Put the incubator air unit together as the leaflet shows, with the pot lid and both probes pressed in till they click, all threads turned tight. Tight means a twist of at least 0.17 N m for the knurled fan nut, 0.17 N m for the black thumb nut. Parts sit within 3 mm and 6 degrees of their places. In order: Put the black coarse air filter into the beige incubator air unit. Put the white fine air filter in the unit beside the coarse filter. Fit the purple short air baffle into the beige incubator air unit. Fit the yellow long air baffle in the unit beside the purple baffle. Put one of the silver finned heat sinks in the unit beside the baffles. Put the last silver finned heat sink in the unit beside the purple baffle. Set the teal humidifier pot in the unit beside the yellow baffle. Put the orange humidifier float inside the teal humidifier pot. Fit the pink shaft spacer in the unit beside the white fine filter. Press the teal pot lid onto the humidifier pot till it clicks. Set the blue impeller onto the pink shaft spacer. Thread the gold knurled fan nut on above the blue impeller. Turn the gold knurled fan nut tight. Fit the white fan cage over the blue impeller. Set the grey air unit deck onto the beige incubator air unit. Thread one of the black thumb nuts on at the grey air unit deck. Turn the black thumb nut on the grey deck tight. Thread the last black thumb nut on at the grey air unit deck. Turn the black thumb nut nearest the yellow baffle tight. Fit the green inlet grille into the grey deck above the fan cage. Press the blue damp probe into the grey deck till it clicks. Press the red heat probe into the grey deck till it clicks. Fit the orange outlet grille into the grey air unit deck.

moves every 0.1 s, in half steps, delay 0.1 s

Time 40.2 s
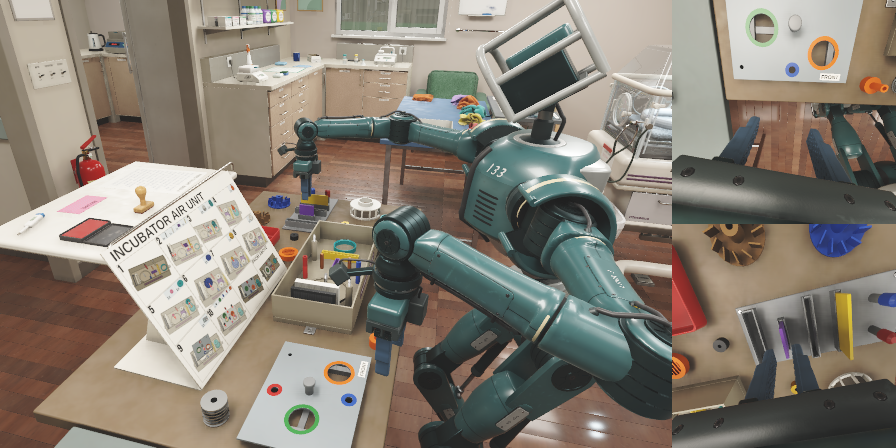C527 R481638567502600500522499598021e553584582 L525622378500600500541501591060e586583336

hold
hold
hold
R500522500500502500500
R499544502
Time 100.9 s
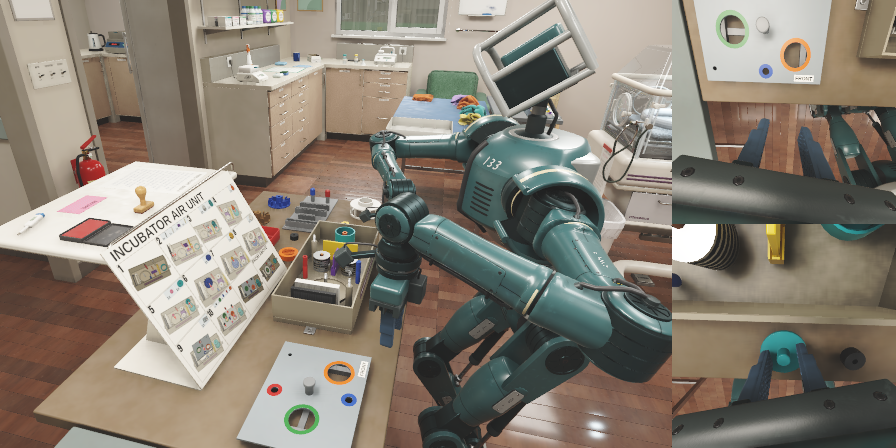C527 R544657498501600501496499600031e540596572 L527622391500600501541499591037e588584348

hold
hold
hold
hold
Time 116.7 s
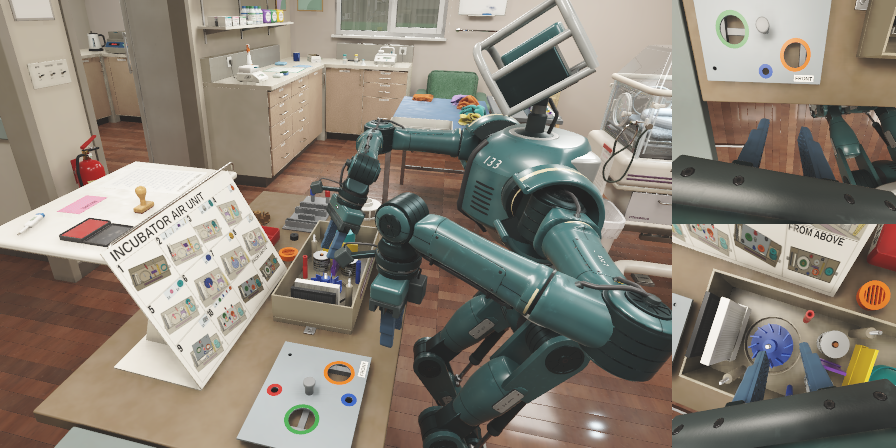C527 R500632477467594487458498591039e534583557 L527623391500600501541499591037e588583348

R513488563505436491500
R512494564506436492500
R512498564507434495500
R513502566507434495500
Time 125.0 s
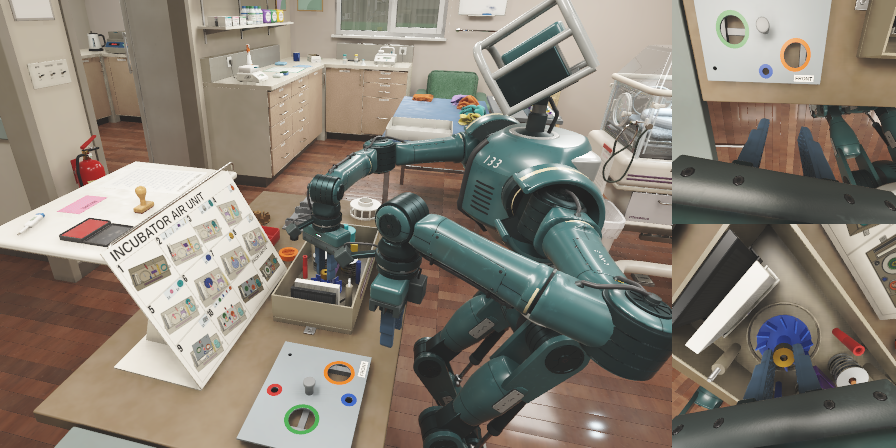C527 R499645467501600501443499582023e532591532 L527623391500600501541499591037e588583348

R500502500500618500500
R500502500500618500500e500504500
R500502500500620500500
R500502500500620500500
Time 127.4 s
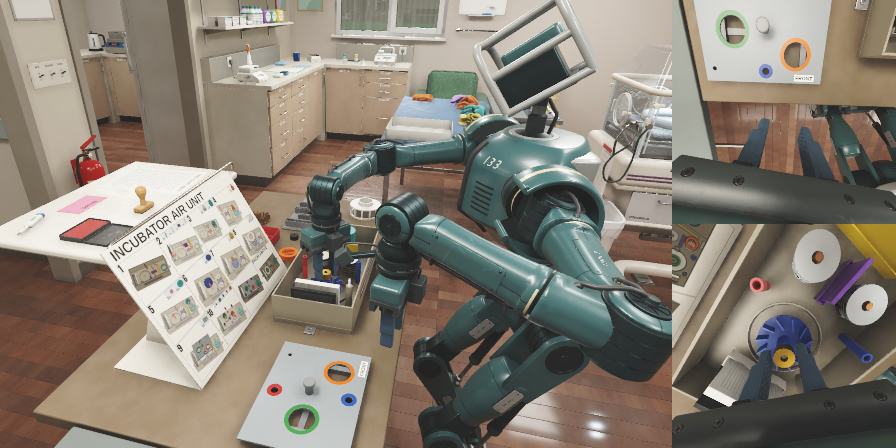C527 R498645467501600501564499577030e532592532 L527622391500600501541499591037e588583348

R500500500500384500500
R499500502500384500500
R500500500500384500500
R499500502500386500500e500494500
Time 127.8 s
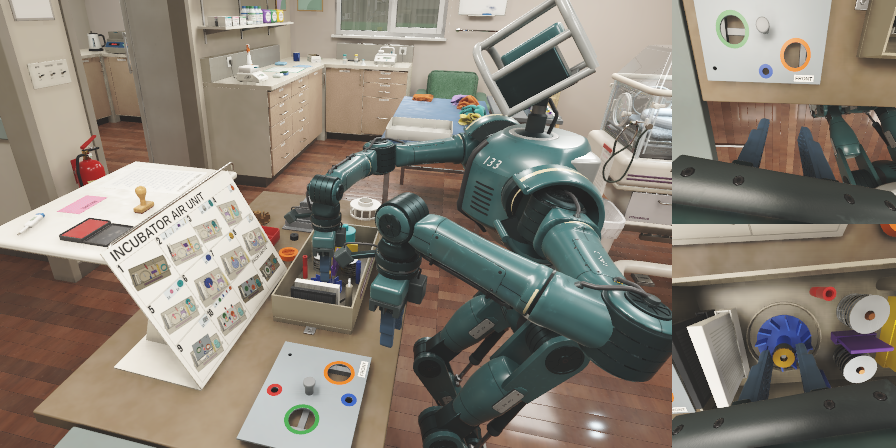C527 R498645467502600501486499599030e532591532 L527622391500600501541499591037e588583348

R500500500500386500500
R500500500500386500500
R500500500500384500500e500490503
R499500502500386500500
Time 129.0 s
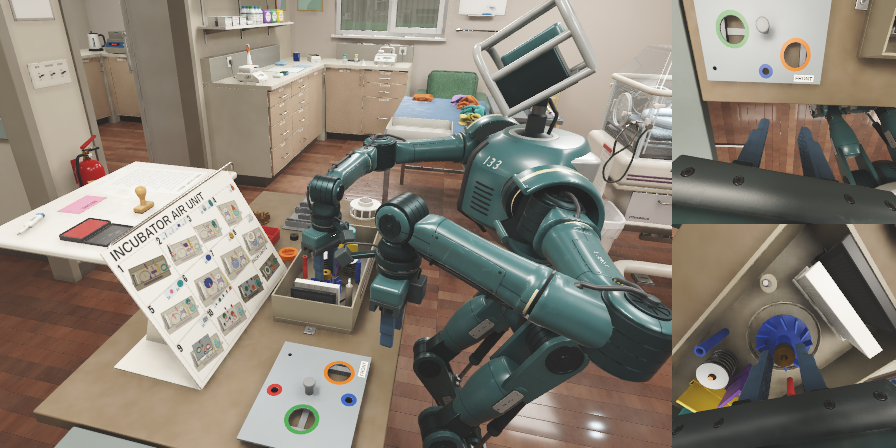C527 R498645467501600501450501413030e532589533 L527622391500600501541499591037e588583348

R498500499500384500500e500490500
R500500500500384500500
R500500500500384500500
R501500498500394500500
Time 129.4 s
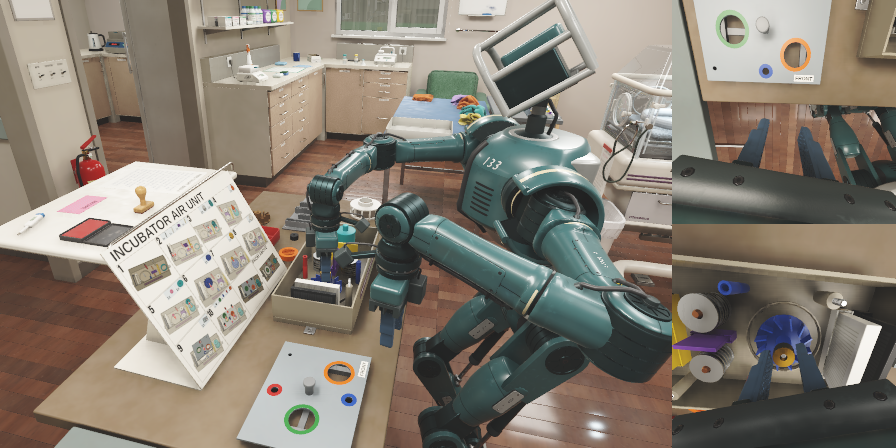C527 R498645467501600501531501405030e532588532 L527623391500600501541499591037e588584348

R501500498499432502500
R500500500499472502500
hold
R500500500
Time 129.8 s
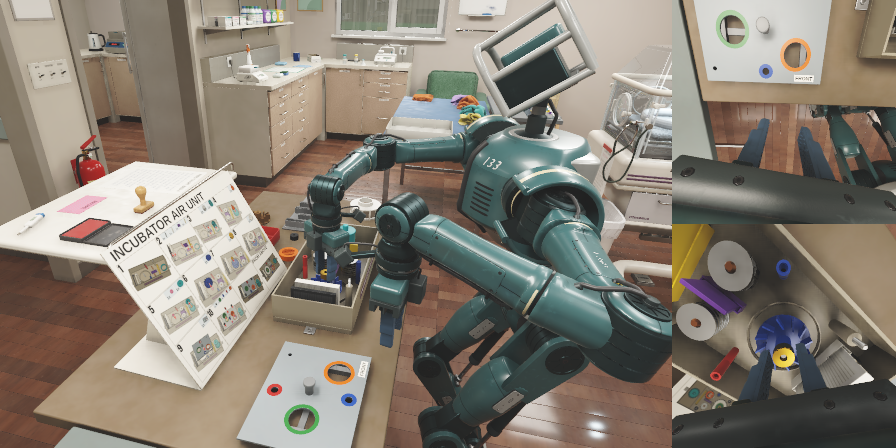C527 R498645467500600501566500425030e532589533 L527622391500600501541499591037e588584348

R500500500500500500470
hold
hold
hold
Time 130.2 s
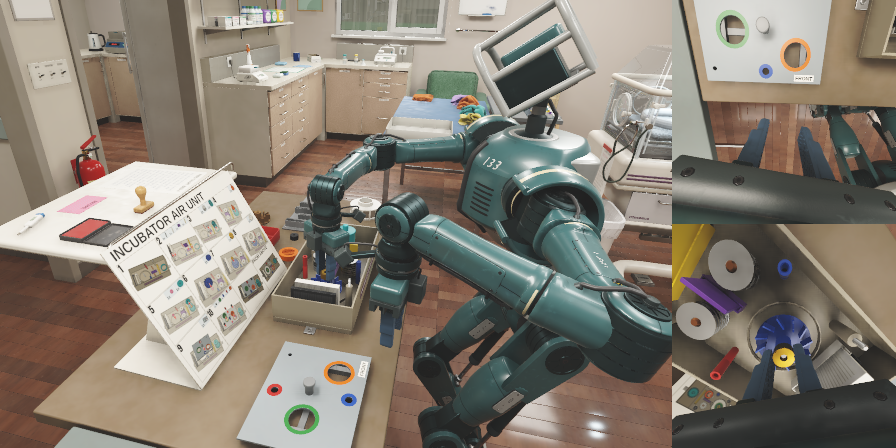C527 R498645467500600501566500425024e532589533 L527622391500600501541499591037e588584348

R500500500500508500500
R499500502501546498500
R499500502501588498500e499496494
R499500502500610500500
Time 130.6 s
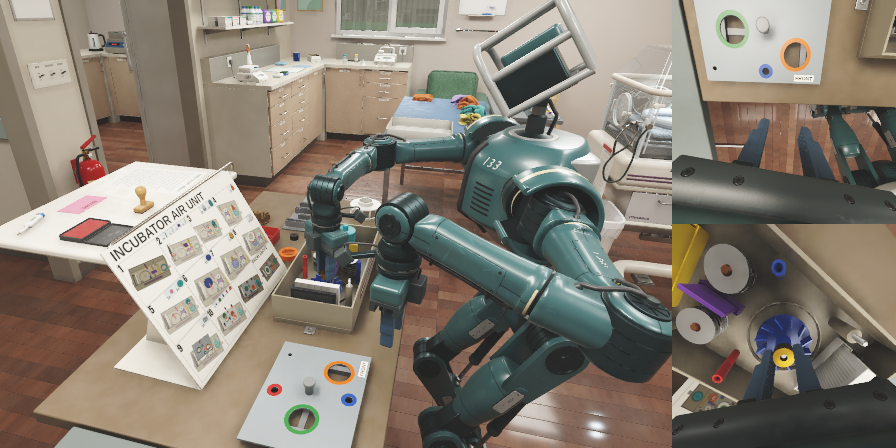C527 R498645467501600501549501413024e532589532 L527622391500600501541499591037e588584348

R499500502500616500500
R499500502500616500500
R499500502500614500500e500500500
R499500502500614500500
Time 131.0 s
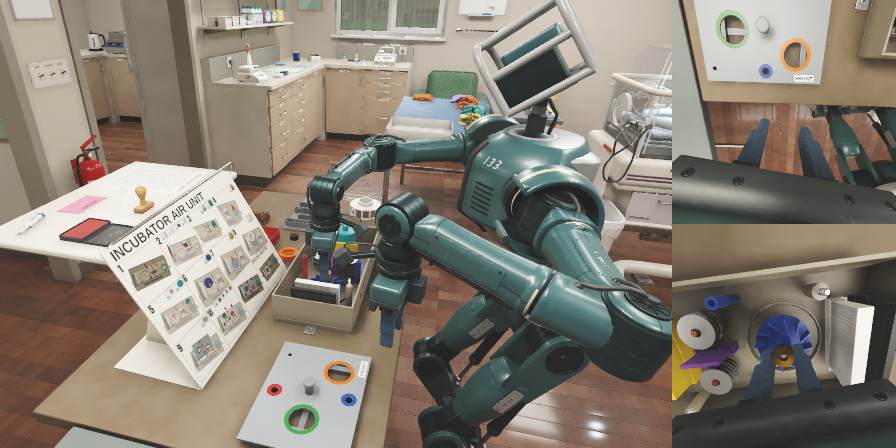C527 R498645467500600501468501405024e532589533 L527623391500600501541499591037e588583348

R499500502500616500500
R499500502500618500500e500502500
R499500502500614500500
R499500502500614500500
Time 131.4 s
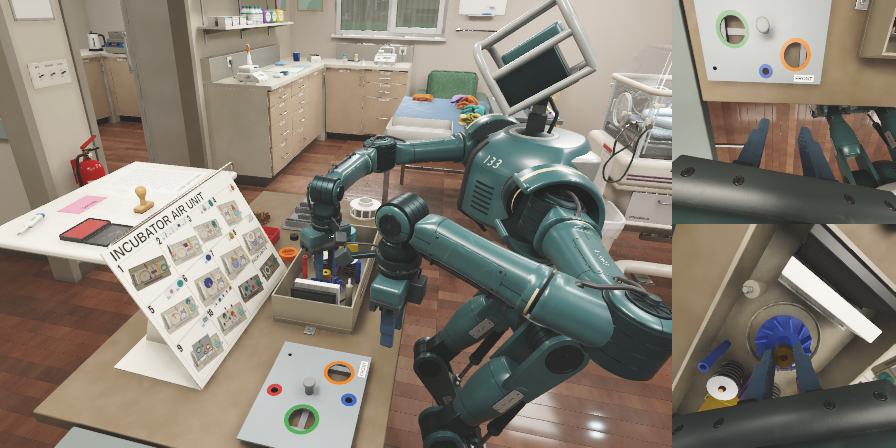C527 R498645467501600501409501460024e532590533 L527622391500600501541499591037e588583348

R499500502500614500500e500498503
R499500502500616500500
R499500502500616500500
R500500500500614500500
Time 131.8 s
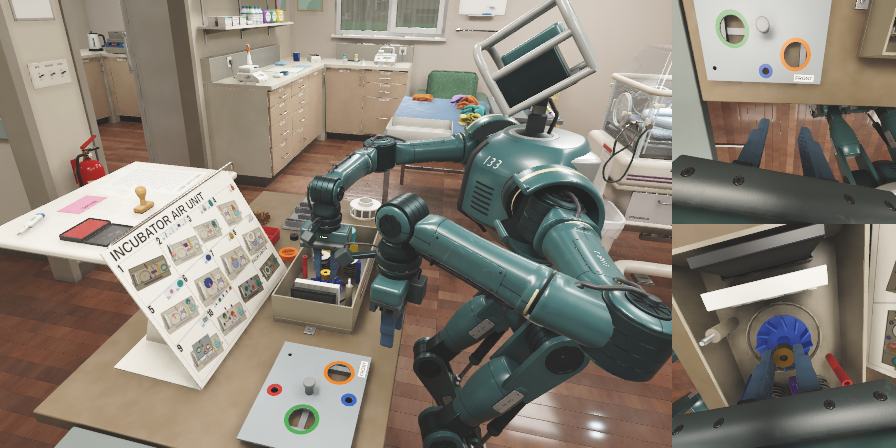C527 R499645467501600502408500540024e532590533 L527623391500600501541499591037e588583348

R500500500500616500500e500500500
R499500502500616500500
R499500502500616500500
R499500502500616500500
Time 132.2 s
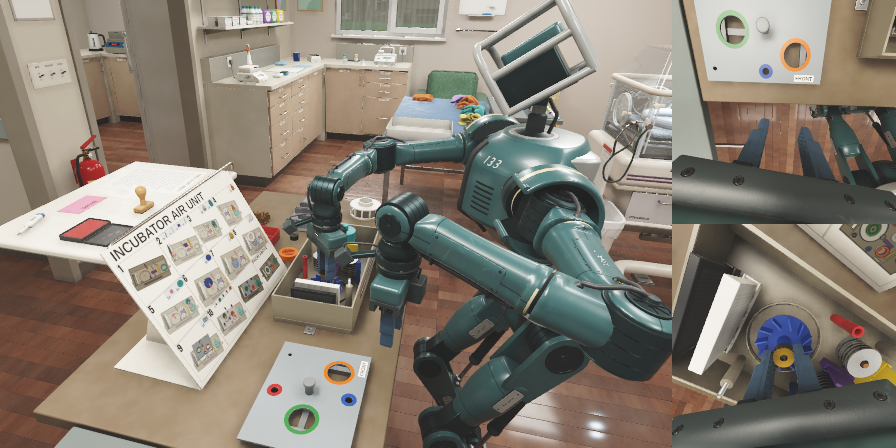C527 R499645467501600501467499594024e532591532 L527622391500600501541499591037e588583348

R499500502500616500500e500502500
R499500502498616499500
R499500502498616499500
R499500502500616500500e500506500
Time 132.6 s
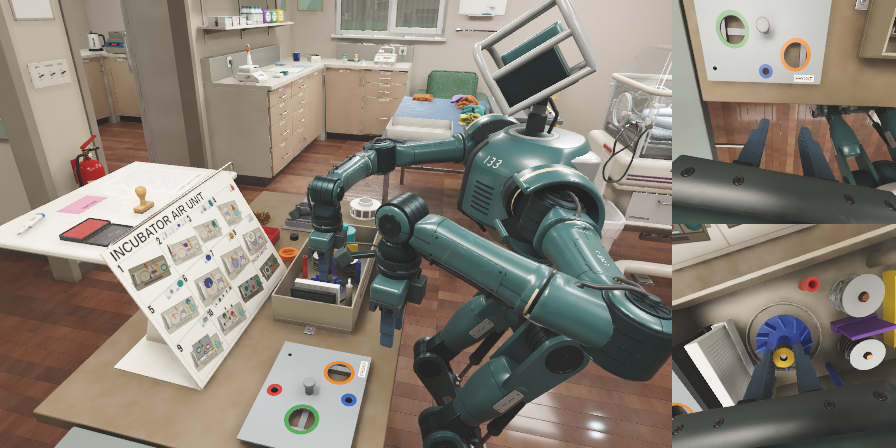C527 R499645467501600501547499588024e532592532 L527623391500600501541499591037e588583348

R499500502500616500500
R499500502500616500500
R499500502500608500500e500504500
R499500502500568500500
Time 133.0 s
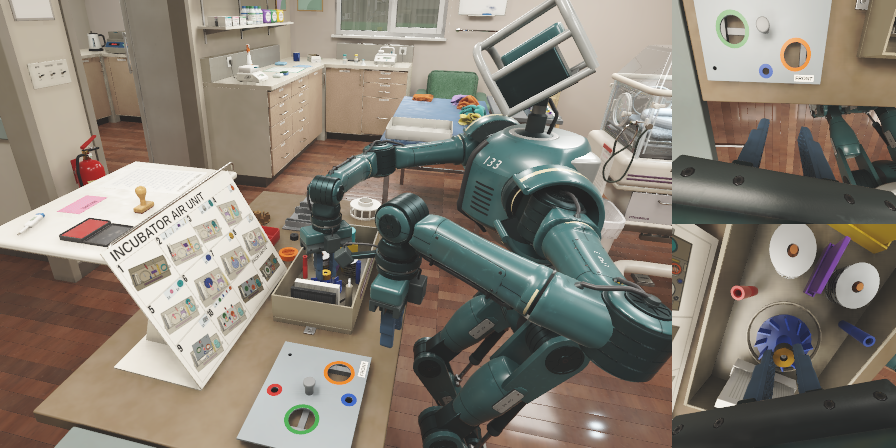C527 R498645466501600500597499524024e532594532 L527623391500600501541499591037e588583348

R499500502500528500500
hold
hold
R499500502500498500510
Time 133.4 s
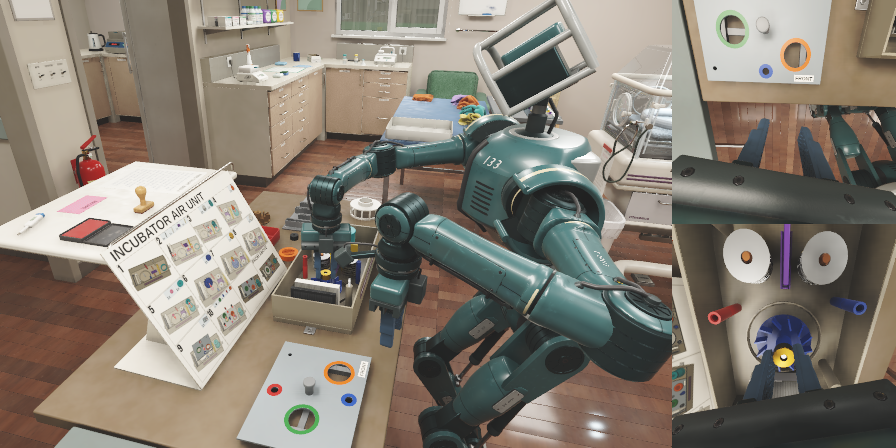C527 R498645466501600500600499503024e532594532 L527622391500600501541499591037e588583348

R499500502500498500506
hold
hold
R501500498500492500500
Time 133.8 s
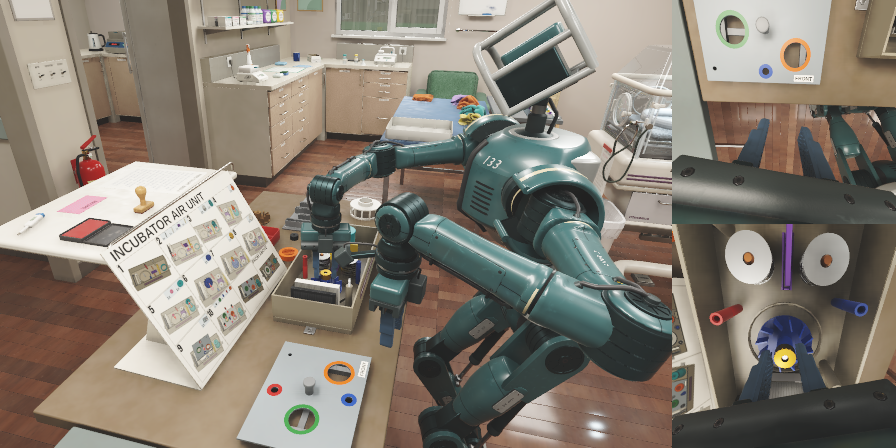C527 R498645467501600500600499504030e532594533 L527623391500600501541499591037e588583348

R501500498500454500500
R503500500500412500500
R502500501500390500500e497488497
R500500500502386501500
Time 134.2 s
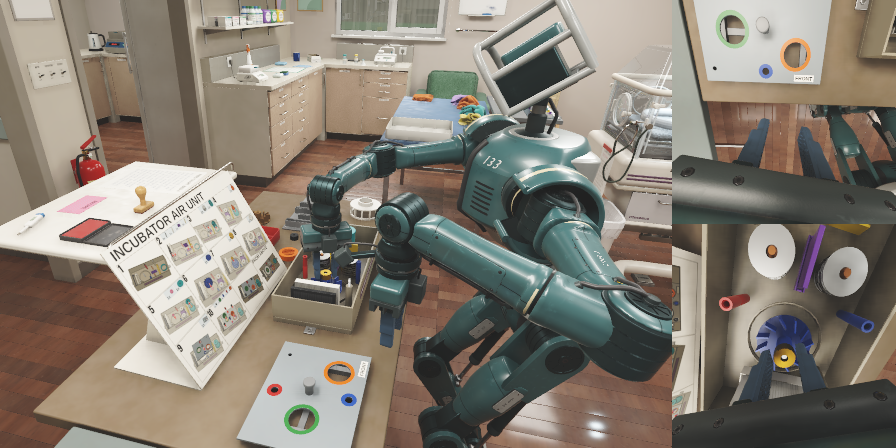C527 R499645467501600500590499544030e532593533 L527623391500600501541499591037e588583348

R500500500500384500500
R500500500500386500500
R500500503500386500500
R500500503500384500500e499488502
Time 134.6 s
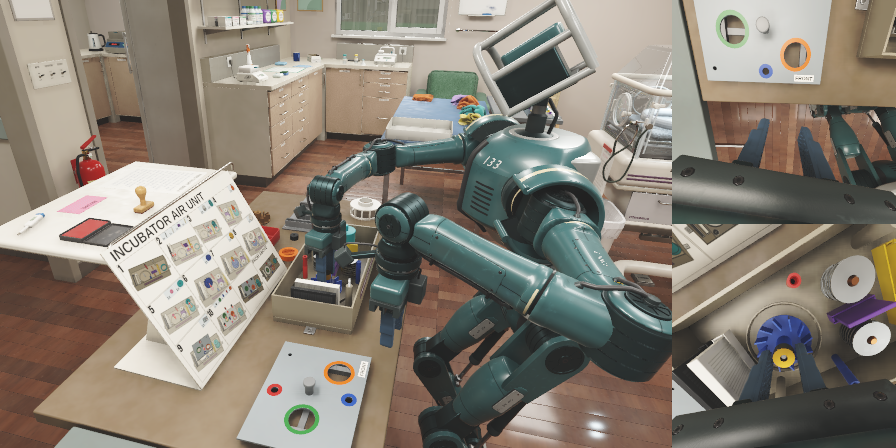C527 R498645467501600501528499596030e532592533 L527622391500600501541499591037e588583348

R500500500500386500500
R498498499500386500500
R500500500500384500500
R500500500500384500500
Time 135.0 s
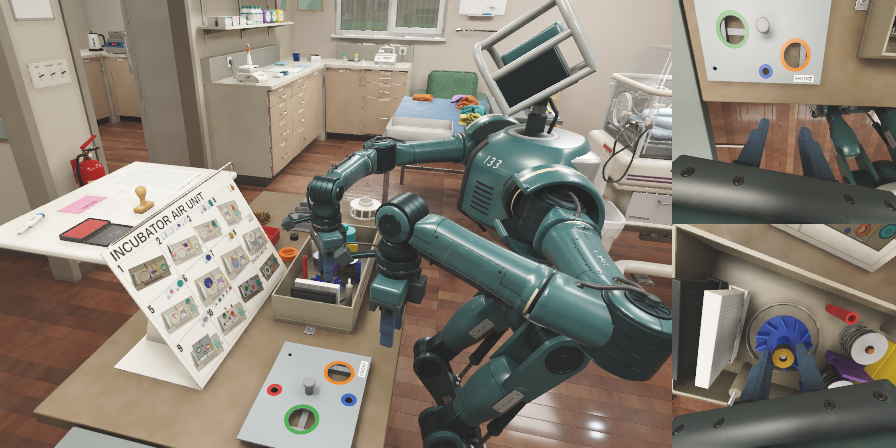C527 R498645467501600501448500586030e532591532 L527623391500600501541499591037e588583348

R500500500500384500500e500494500
R500500500500384500500
R499500502500384500500
R499500502500386500500
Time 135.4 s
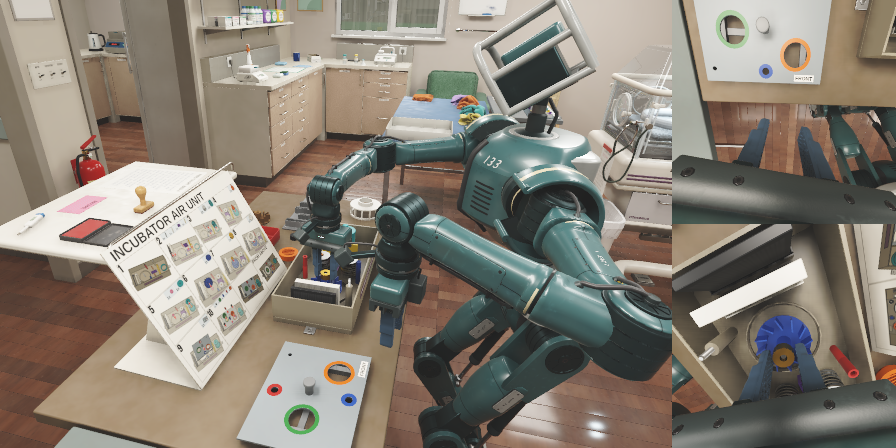C527 R498645467501600502402501519030e532590532 L527622391500600501541499591037e588583348

R497500500500386500500e500494500
R498500499500384500500
R498500499499384502500
R501500498499384502500e499496502
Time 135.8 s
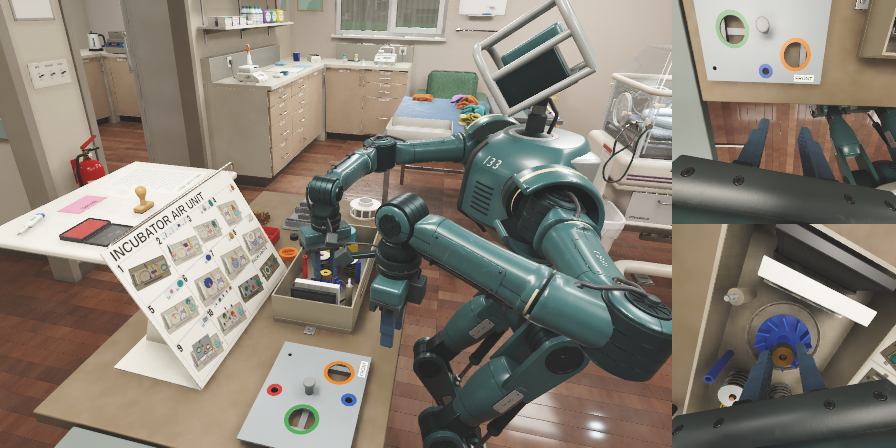C527 R498645467501600502420502441030e532589532 L527623391500600501541499591037e588583348

R500500500500384500500
R500500500500386500500
R501500498500386500500e500498500
R500500500500386500500
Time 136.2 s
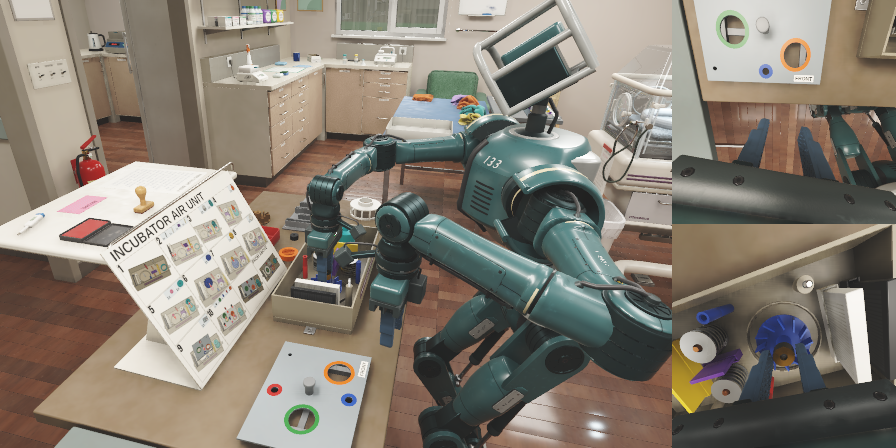C527 R498645467501600501490501401030e532589533 L527623391500600501541499591037e588583348

R498500499500384500500
R501502498500390500500e500494503
R501500498499432502500
R500498500500474500500
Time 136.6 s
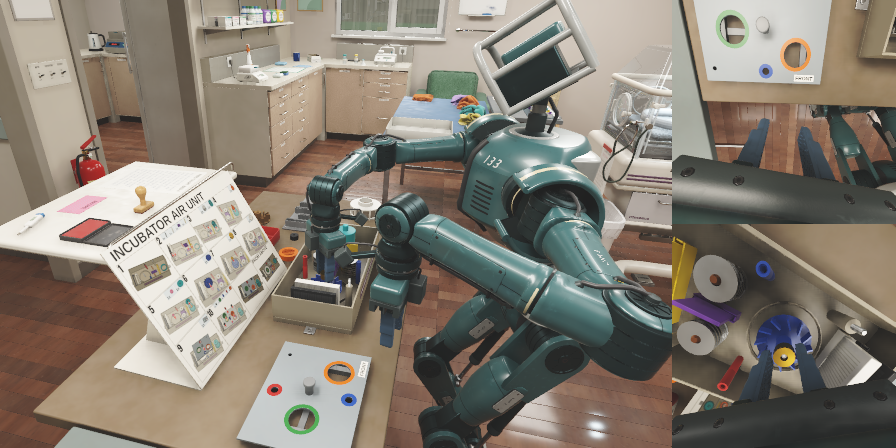C527 R498645467501600501563501422030e532588533 L527623391500600501541499591037e588584348

R499498502500496500500
R500500500
R500500500500502500470
hold
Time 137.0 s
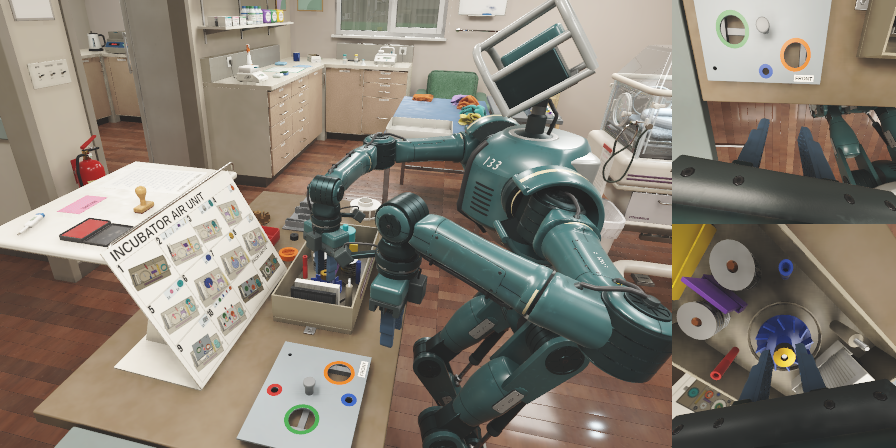C527 R498645467500600501566501425029e532588533 L527622391500600501541499591037e588584348

R500500500500500500500
hold
R500500500500508500500
R499500502500546500500
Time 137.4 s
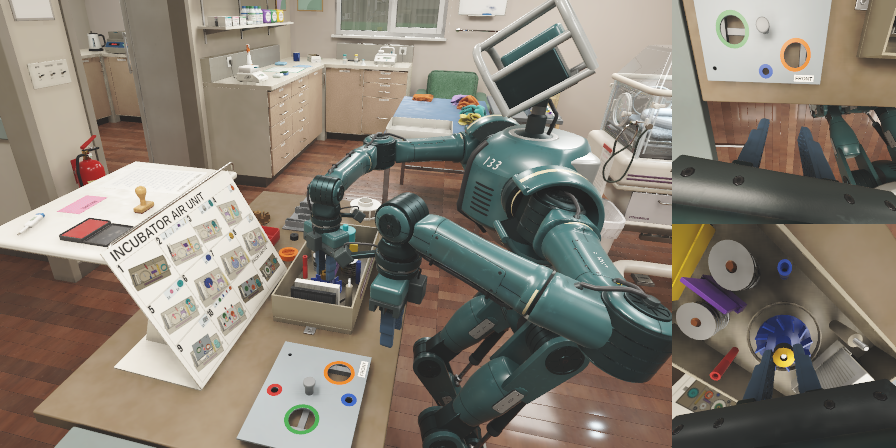C527 R498645467500600501566500425024e532588532 L527622391500600501541499591037e588584348

R499500502500588500500
R499500502500610500500
R499500502500614500500e500500500
R499500502500616500500
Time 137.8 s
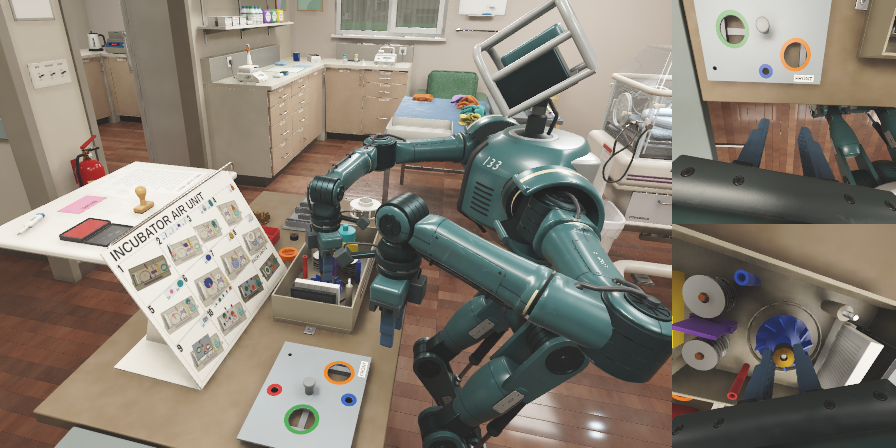C527 R498645467500600501510501401024e532589533 L527622391500600501541499591037e588583348

R499502502500618500500
R499502502500616500500e500498500
R499502502500614500500
R499502502500616500500
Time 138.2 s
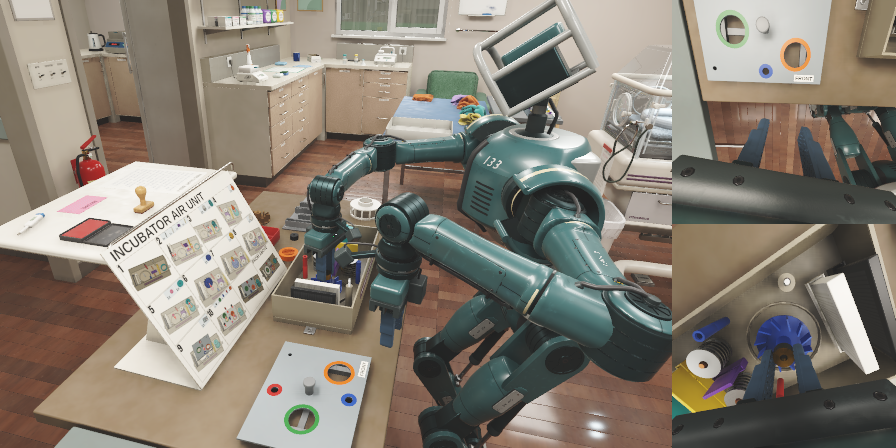C527 R498645467500600502433501425024e532589532 L527622391500600501541499591037e588583348

R499502502500616500500
R499502502500616500500
R499502502500616500500e500500500
R499502502500616500500
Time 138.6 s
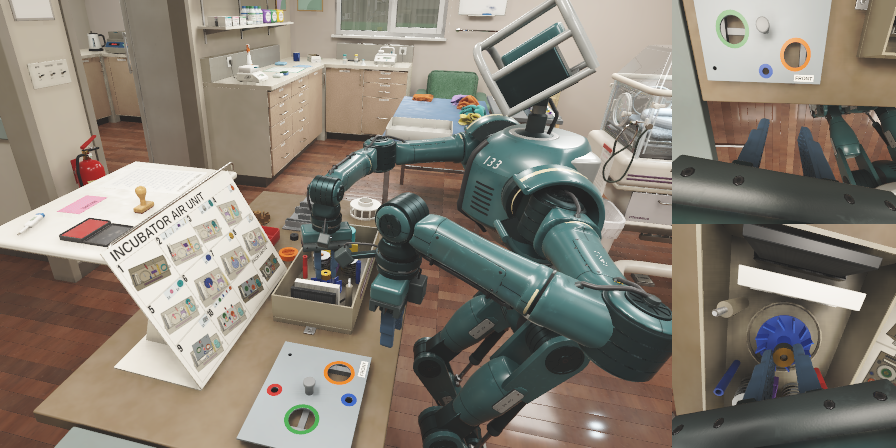C527 R498645467501600502400501499024e532590532 L527622391500600501541499591037e588583348

R499502502500616500500
R499502502500616500500
R499502502500616500500e500502503
R499502502500616500500
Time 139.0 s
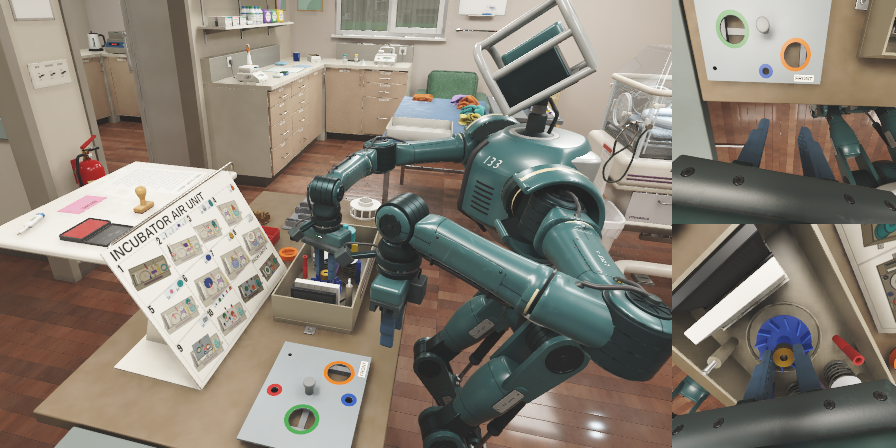C527 R499645467501600502432500573024e532591532 L527623391500600501541499591037e588583348

R499502502500616500500
R499502502500616500500
R499502502500616500500e500504500
R499502502500616500500
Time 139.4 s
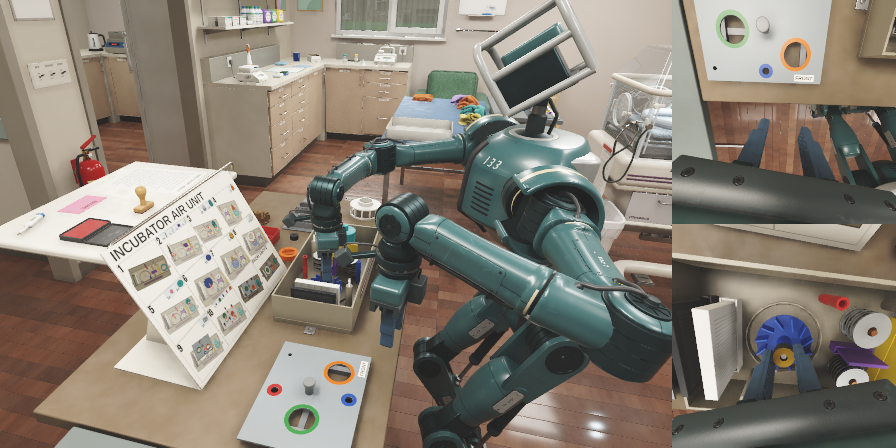C527 R499645467501600501508499600024e532592532 L527622391500600501541499591037e588583348

R499502502500616500500
R499502502500614500500e500502503
R499502502500614500500
R499502502500614500500
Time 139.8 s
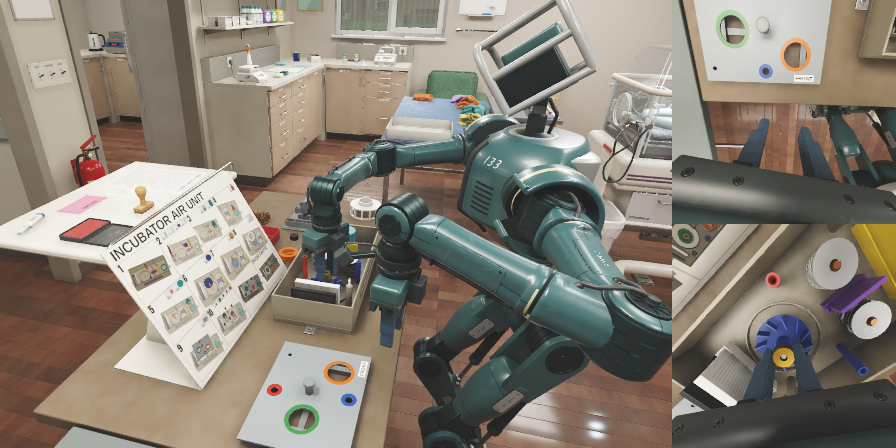C527 R499645466501600501579499561024e532592532 L527623391500600501541499591037e588583348

R499502502500608500500
R499502502500570500500
R499502502500528500500
hold
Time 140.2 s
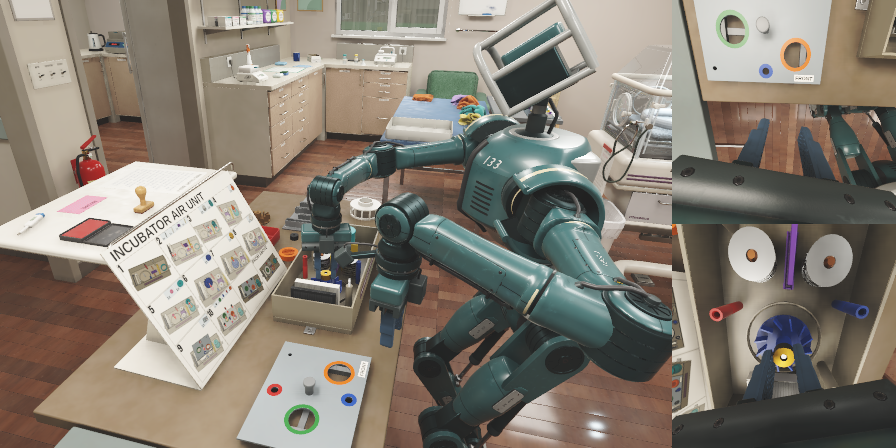C527 R498645466501600501600499504024e532594532 L527622391500600501541499591037e588583348

hold
R499502502500500500510
R499502502500500500506
hold
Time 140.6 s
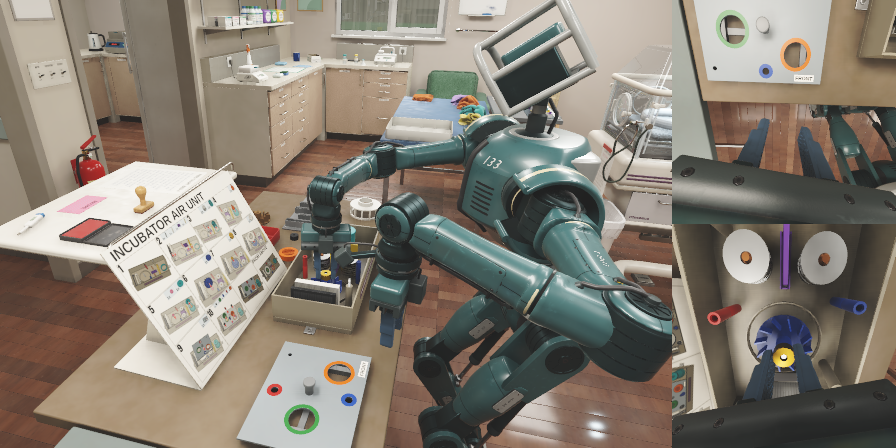C527 R498646467501600501600499503033e532594532 L527623391500600501541499591037e588583348

hold
R501498498500492500500
R500498500500452500500e499488502
R501498498500410500500
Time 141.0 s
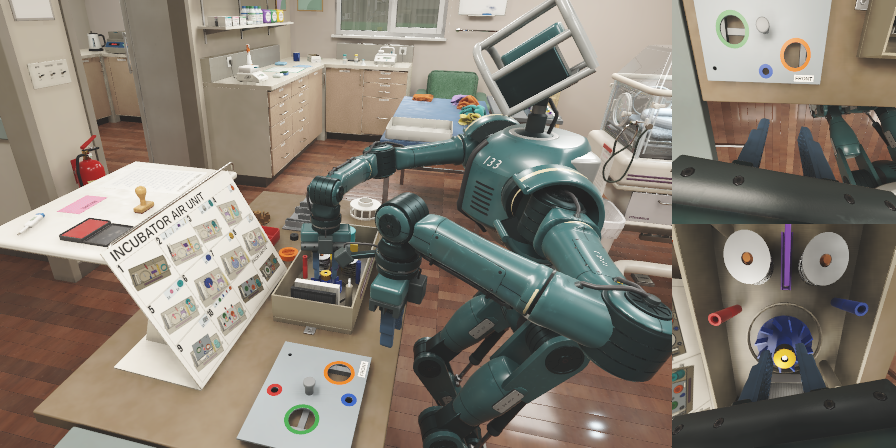C527 R498646467501600501600499508030e532593532 L527622391500600501541499591037e588583348

R502500501500386500500
R502500501500382500500
R500500500500384500500
R500500500500384500500e498488499
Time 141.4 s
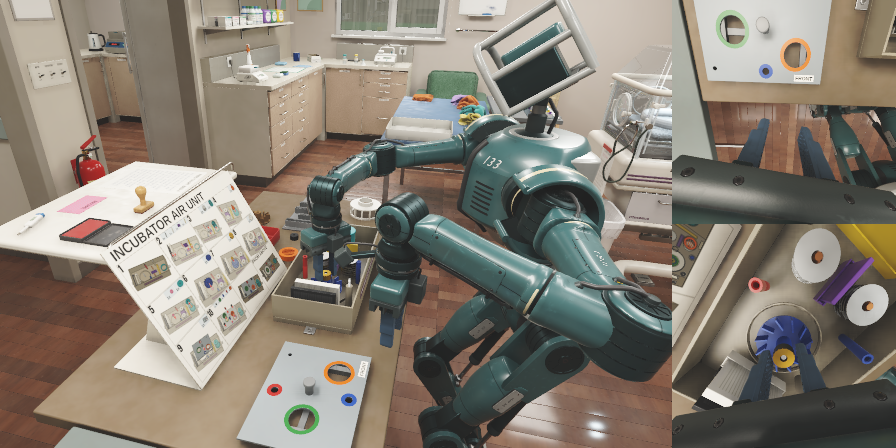C527 R498645467501600501564499577030e532593532 L527622391500600501541499591037e588583348

R500500500500384500500
R500500503500382500500
R502500501500382500500
R500500500500384500500
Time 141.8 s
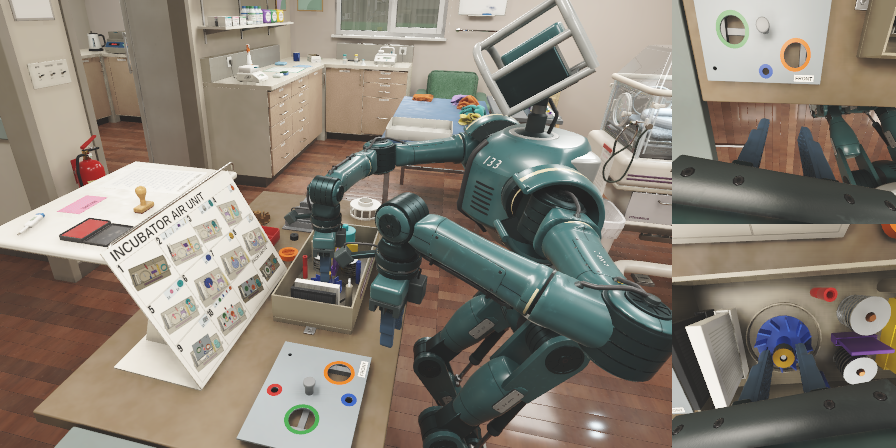C527 R499645467501600501485499599030e532591533 L527622391500600501541499591037e588583348

R500500500500384500500e498494496
R500500500500384500500
R499500502500382500500
R499500502500384500500e498492499
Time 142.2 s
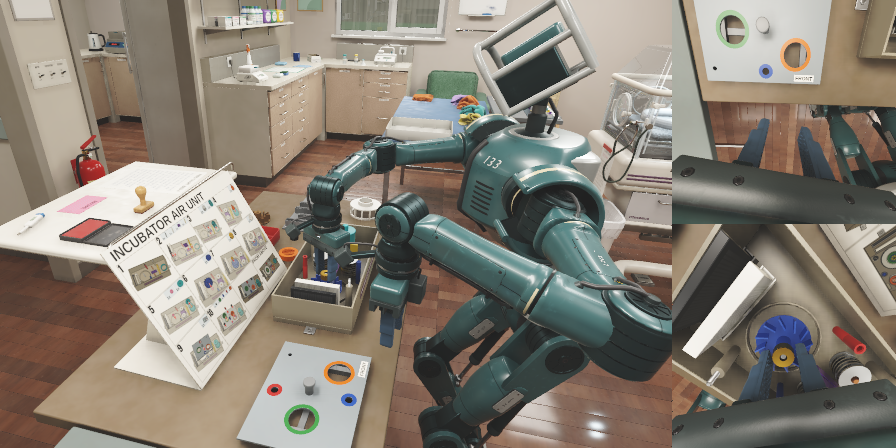C527 R498645467501600501416500554030e532591533 L527622391500600501541499591037e588583348

R498500499500384500500
R498500499500382500500
R498500499500382500500
R500500500500382500500e500496500
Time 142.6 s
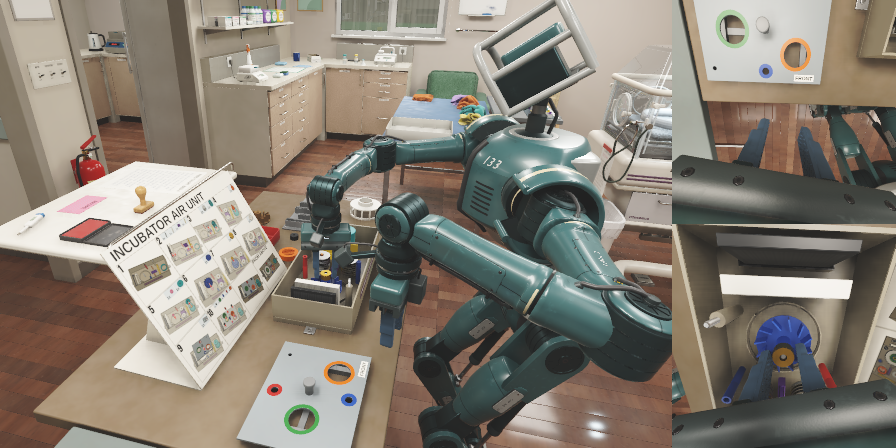C527 R498645467501600502404501473030e532590532 L527623391500600501541499591037e588583348

R500500500500384500500
R500500500499382502500
R498502499499384502500e499494502
R498500499500392500500
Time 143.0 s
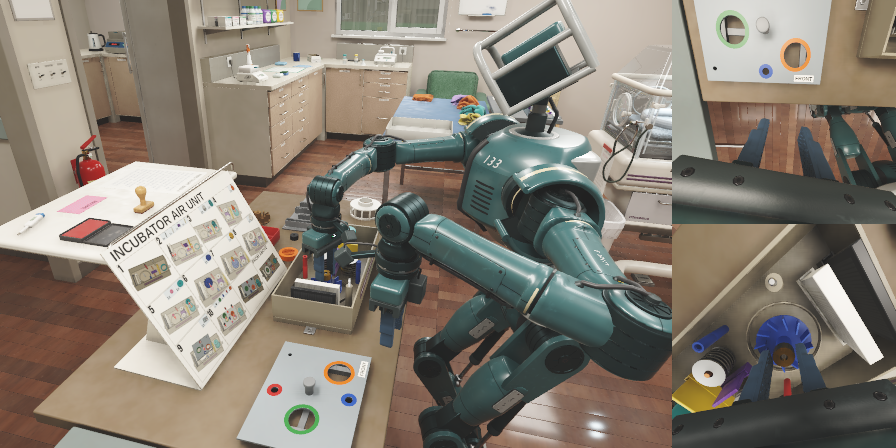C527 R498646467501600501456501410030e532589533 L527623391500600501541499591037e588583348

R500498500502430501500
R500500500500472500500
R500500500
hold
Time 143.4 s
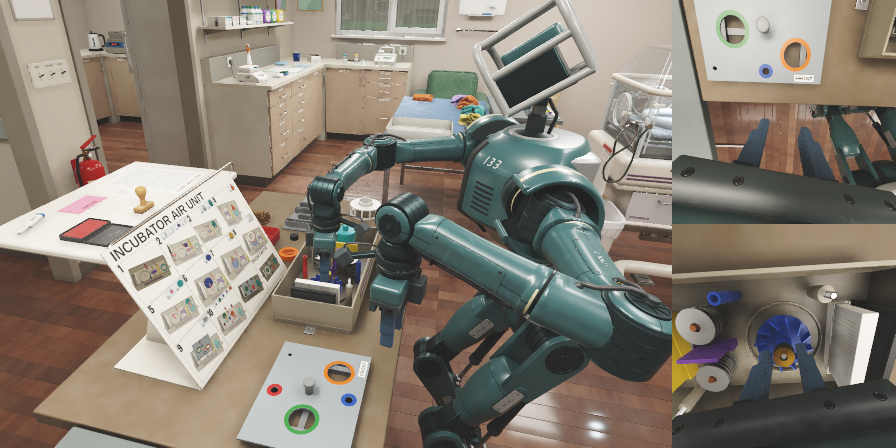C527 R498646467500600501496501400030e532589532 L527622391500600501541499591037e588583348

hold
hold
R500500500500500500470
hold
hold
